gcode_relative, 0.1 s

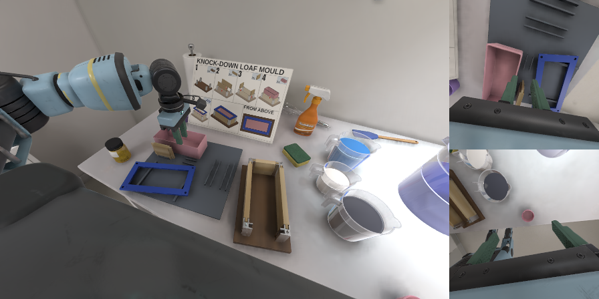R 298 -354 312, 0 0 -100, 0 -100 0, 110. L 466 310 132, 1 0 -100, -100 -8 -1, 28. Base. Head 20 47. Camera 128 28 510, 64 23 -73, 34 -94 0

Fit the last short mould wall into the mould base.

T2 G91 G1 X-3.5 Y22.9 Z-6.4 A0.0 B-0.4 C-0.5 S28.1
